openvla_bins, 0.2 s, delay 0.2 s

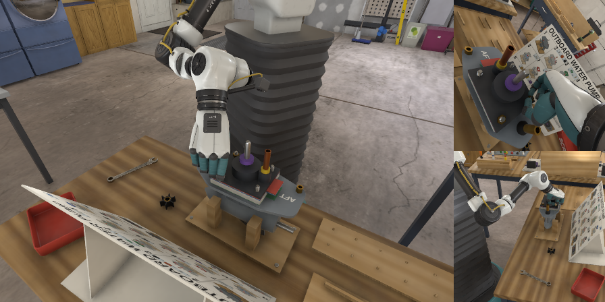R -16 50 542, -2 79 61, 1 61 -79, 0, tips 19 36 105, 19 56 106, 7 44 70, -9 40 62, -21 39 56. Base. Camera 562, 1 -79 -61

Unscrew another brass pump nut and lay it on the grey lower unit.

128 128 128 128 128 128 18 127 127 128 127 129 129 128 128 128 128 128 128 128 128 128 128 128 128
